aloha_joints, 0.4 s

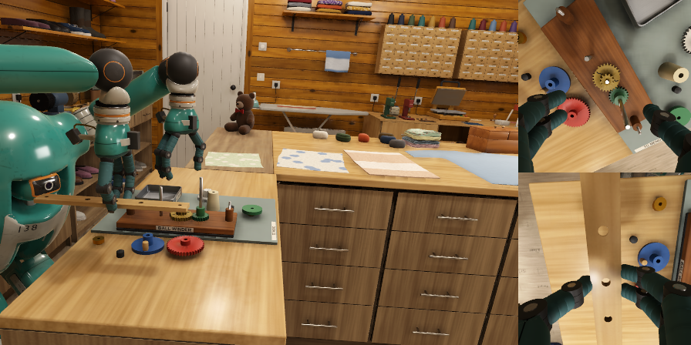R joints 150 62 -100 88 -58 92 122, 527 -148 1035, 0 0 -100, -34 94 0, 25, tips 0 -20 145, 12 22 146, -12 22 146. L joints 151 54 -99 84 -56 90 132, 524 83 1041, 1 0 -100, 27 96 0, 83, tips 0 51 146, 12 -49 147, -12 -49 147. Torso joints 363. Base. Camera 998 -664 1298, -33 90 -28, 93 36 6
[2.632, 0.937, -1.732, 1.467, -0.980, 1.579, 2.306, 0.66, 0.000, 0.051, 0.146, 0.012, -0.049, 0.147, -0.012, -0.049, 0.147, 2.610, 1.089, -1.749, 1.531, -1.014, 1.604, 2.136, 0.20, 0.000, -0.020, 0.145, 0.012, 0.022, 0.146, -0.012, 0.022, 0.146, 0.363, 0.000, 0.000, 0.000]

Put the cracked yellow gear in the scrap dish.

[2.562, 0.978, -1.757, 1.598, -1.037, 1.472, 2.353, 0.67, 0.000, 0.051, 0.146, 0.012, -0.050, 0.147, -0.012, -0.050, 0.147, 2.611, 1.089, -1.749, 1.532, -1.014, 1.605, 2.137, 0.08, 0.000, 0.021, 0.119, 0.012, -0.016, 0.126, -0.012, -0.016, 0.126, 0.363, 0.000, 0.000, 0.000]
